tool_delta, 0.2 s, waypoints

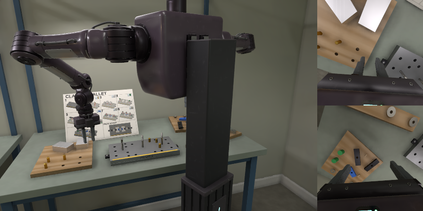R 194 335 1258, 0 100 0, -58 0 -81, 110. L -348 425 947, 0 100 0, 81 0 59, 29. Base. Camera 525, -1 27 96, 100 2 0

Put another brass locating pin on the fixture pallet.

R500500500 L513450499500500500500 B500500500
